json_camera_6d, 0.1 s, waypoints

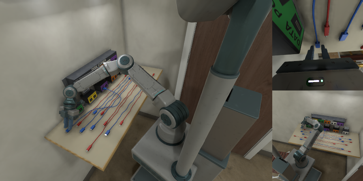R -414 221 792, -18 96 19, 90 24 -35, 25. Base. Camera 676, -4 -78 -62
{"arm": {"position": [-0.414, 0.221, 0.792], "rotation": [0.389, -0.110, 0.915, 0.903, 0.242, -0.355], "gripper": 0.025}, "base": [0.000, 0.000, 0.000]}

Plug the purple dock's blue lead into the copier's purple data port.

{"arm": {"position": [-0.414, 0.233, 0.800], "rotation": [0.394, -0.111, 0.912, 0.901, 0.242, -0.360], "gripper": 0.025}, "base": [0.000, 0.000, 0.000]}
